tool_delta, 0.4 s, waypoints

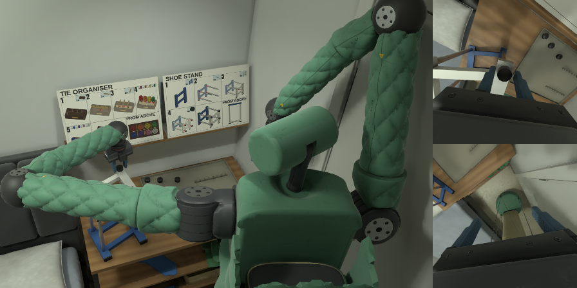R 259 998 1143, 0 100 0, 100 0 4, 110. L -335 1272 1345, -4 100 7, 80 -1 60, 40. Base. Camera 1579, 4 64 77, 100 -7 0

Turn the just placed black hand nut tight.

R500500500 L501500500503492440500 B500500500
